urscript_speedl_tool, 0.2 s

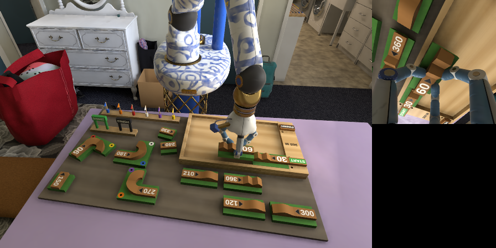R 165 528 505, 0 100 0, 15 0 99, 28, tips 0 -25 132, 16 12 131, -16 12 131. Base. Camera 594, 0 65 76, 100 0 0

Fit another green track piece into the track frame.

speedl(in_tool([-0.002, 0.001, 0.011, -0.12, -0.06, -0.04]), a=5)
rq_move(232)
set_thumb([0.000, 0.000, 0.000])
set_index([0.000, 0.000, 0.000])
set_middle([0.000, 0.000, 0.000])
set_base([0.000, 0.000, 0.00])
